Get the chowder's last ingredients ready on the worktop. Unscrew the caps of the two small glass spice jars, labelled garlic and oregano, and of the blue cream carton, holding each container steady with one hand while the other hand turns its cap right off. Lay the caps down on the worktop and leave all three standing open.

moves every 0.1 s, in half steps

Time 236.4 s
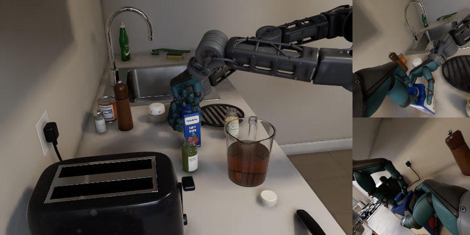C527 R506609458524528407404496474046t520513624i522574626m504574626r487574623e591576556 L507599457504600505576500434010t515472624i515437625m506455563r490463559e607559414

L502498500500486500500
L504498501500474500500e509486475
L504498501500466500500
L502498500500466498500
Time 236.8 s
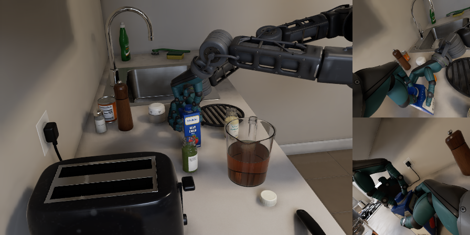C527 R506609458524528407404496474046t520513624i522574626m504574626r487574623e591575556 L507598457503600505584500446010t511472624i515437625m506455563r490463559e609557410

L502498500500464498500
L502498500500464500500
L502498500500464500500
L502498500500468500500
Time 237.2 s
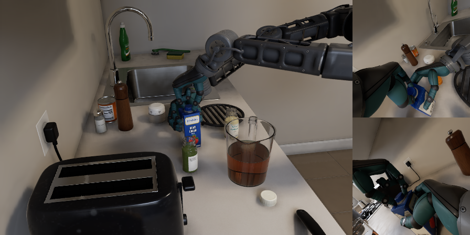C527 R506609458524528407404496474046t520513624i522574626m504574626r487574623e591576556 L507598458502600506595500468009t506471623i516438625m506455563r490463559e610554408

L502498500500478500500e502484498
hold
Rt498537489
hold
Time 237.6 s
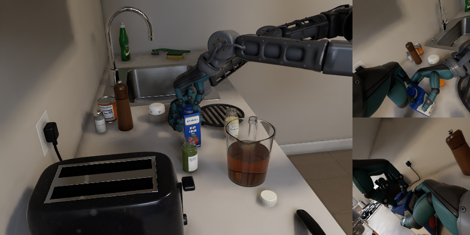C527 R506609457524528407404497474046t520513624i522574626m504574626r487574623e591576556 L507598458501600507597500477009t506471623i516438625m506455563r490463559e611552407

hold
L502500500500488502500
L502500500502474502500
L502500502501466504500
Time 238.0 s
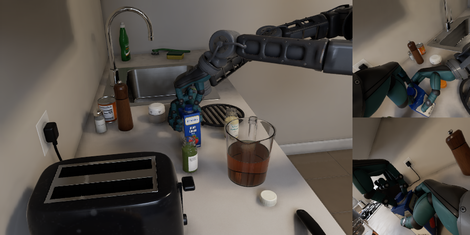C527 R506609458524528407404497474046t519513624i522574626m504574626r487574623e591576556 L507598458500600507599501485009t504471623i516439625m506455563r490463559e611551407

L502500502501466504500
L502500502501466504500e501480506
L502500502501468504500
L502500502502480502500
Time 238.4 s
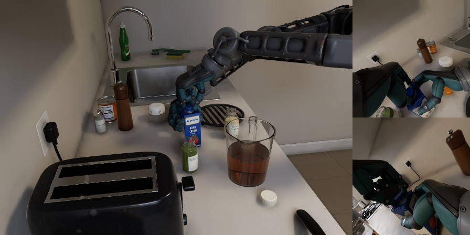C527 R506609457525528407404497473047t519513624i522574626m504574626r487574623e591576556 L507598459494600508600505508007t500470622i517441625m506455563r490463559e611548408

hold
R504512501 L502498500500498500500
R504510501
hold
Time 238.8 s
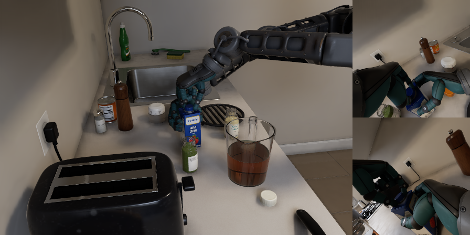C527 R507609457525528407404497473047t519513624i522574626m504574626r487574623e591576556 L507598459494599508599505512006t499470621i517441624m506455563r490463559e611548408

hold
Lt524468488
hold
hold
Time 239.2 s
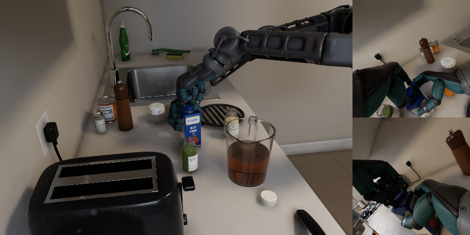C527 R507609458525528407404497473047t518512624i522574626m504574626r487574623e591576556 L507598459494600508599505512007t499470622i517441624m506455563r490463559e611548408

hold
hold
hold
Rt500537490
hold
hold
Lt525468488
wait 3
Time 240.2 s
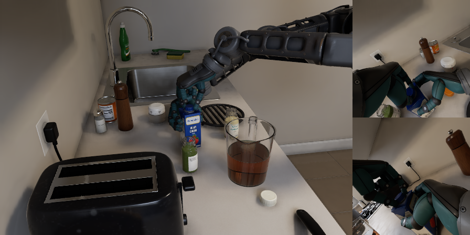C527 R507609458525528407404497473047t518512624i522574626m504574626r487574623e591576556 L507598459494600508599505511007t500471622i517441624m506455563r490463559e611548408

R502512500t501538490
hold
hold
hold
